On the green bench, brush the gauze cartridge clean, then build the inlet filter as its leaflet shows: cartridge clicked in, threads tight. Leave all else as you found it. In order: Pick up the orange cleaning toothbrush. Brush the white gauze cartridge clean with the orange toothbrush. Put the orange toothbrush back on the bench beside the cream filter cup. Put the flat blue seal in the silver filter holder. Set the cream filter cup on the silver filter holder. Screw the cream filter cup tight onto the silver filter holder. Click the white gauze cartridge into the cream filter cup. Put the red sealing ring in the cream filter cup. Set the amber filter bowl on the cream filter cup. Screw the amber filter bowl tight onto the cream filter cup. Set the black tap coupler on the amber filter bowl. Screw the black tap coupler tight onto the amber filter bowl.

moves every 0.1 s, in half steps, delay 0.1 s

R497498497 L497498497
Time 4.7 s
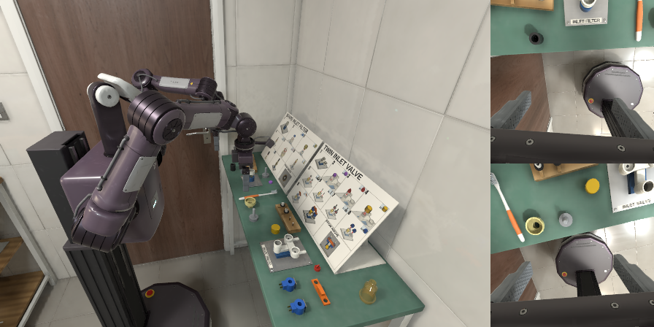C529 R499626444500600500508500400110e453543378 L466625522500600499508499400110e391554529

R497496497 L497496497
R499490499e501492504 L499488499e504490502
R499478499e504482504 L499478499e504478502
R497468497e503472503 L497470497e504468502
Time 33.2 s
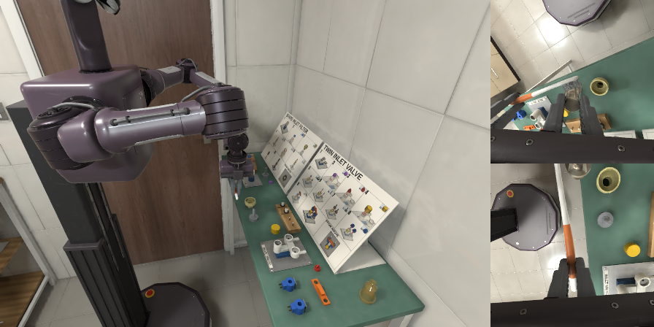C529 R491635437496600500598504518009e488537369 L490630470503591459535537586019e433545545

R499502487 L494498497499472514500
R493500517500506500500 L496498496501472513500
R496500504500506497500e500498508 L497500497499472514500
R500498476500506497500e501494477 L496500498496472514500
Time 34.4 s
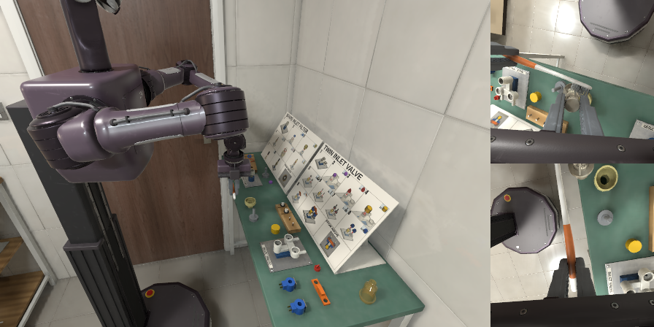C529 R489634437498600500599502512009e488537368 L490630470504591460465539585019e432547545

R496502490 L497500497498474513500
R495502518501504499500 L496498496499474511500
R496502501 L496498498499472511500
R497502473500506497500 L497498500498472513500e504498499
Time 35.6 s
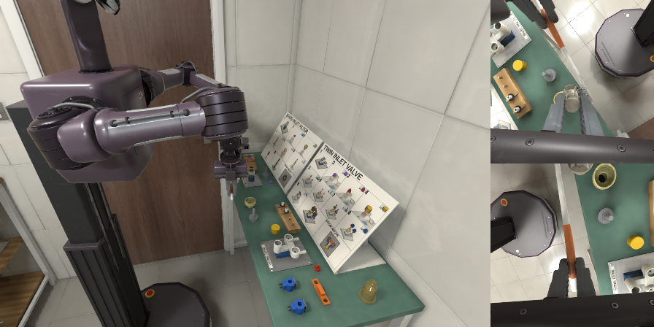C529 R488635437501600500600499506009e488537368 L490630470503592460412522542019e432548545

R497496494501504499500 L496500498499474511500
R495498521501506499500 L497498494501472513500
R496498504 L497498497499472514500
R498500474501504499500 L496500498498472513500
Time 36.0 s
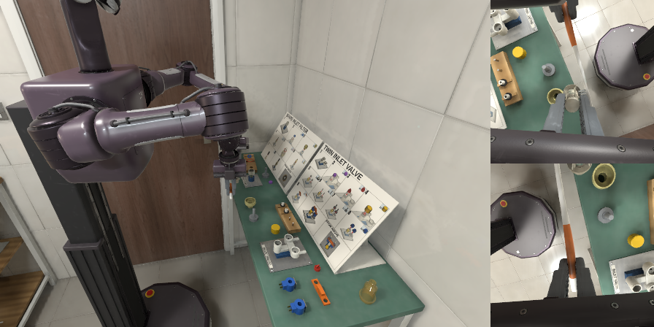C529 R487635437502600500600498504009e488537368 L490630470503592460403513522019e432548545

R496502490501506499500 L496500498498472513500
R496502520 L496498496501474513500
R497502503500506497500 L496498498498474513500
R497502473e501494477 L497498500498472513500
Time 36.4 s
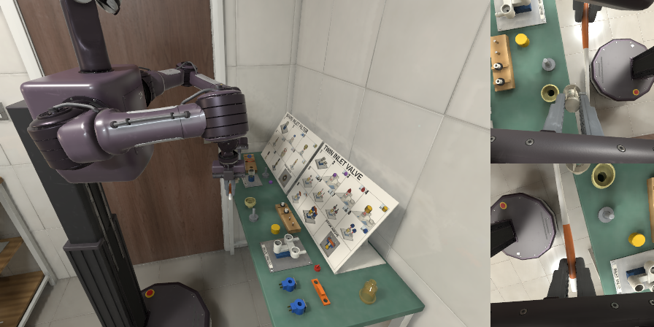C529 R486635437502600501600498502009e488538368 L490630470503592460400504501019e432549545

R496502490 L496498498499472514500
R496500520499506499500 L496498496501474513500
R497500503 L496500498498474513500
R497498476500506497500 L494500500498472513500
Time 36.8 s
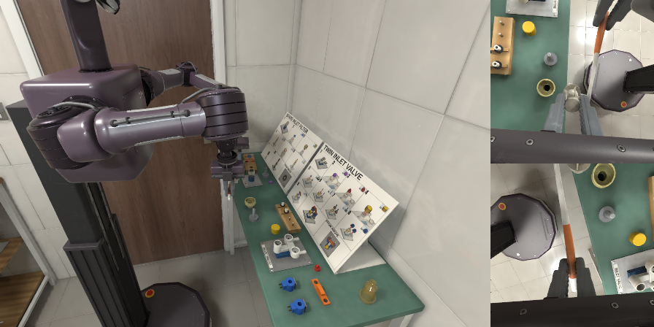C529 R486635437503600501600497501009e488538368 L490630470504591460402495479019e432549545

R498498491500508497500 L496498498499472514500
R498496521 L496496496499474514500
R498496504499506499500 L494498497499474514500
R497496476500506497500 L494500500499472514500
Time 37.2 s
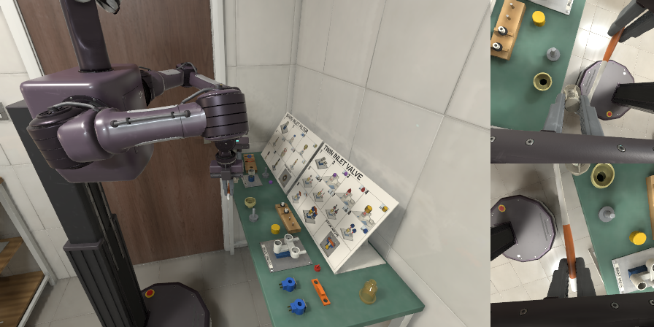C529 R485635437504600501600496499009e488538369 L490630470504591460410485459019e432550545

R499496490500506497500 L494500497499472514500
R498498518e494482535 L496498496499474514500
R497500503500506497500e493472519 L496498498498474513500e504496499
R497500476e498482486 L494498500498472513500
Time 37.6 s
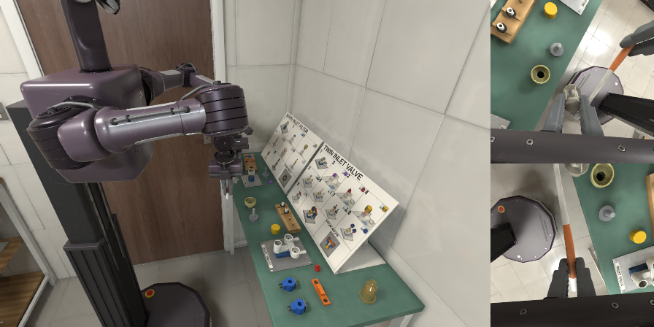C529 R484635437505600501600495497009e487536370 L490630470503591460423477441019e432550545

R498500489500506500500 L496498498499472511500
R499502520500506500500 L497498494499474511500
R500502524 L496498496500484508500
hold
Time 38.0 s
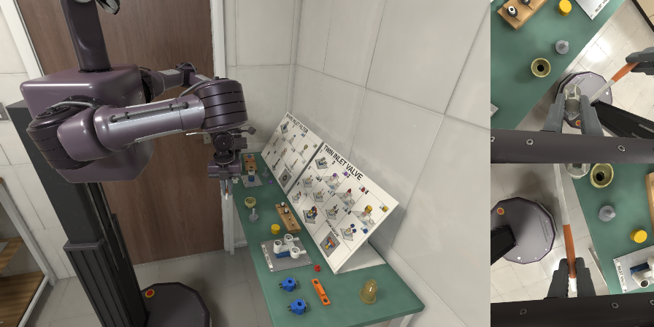C529 R484635438505600501600495496009e487535370 L490630470504591460439471427019e432550545

R501498501
hold
R500498492 L495498494500500503500
R499500472500506497500 L494500497498490507500
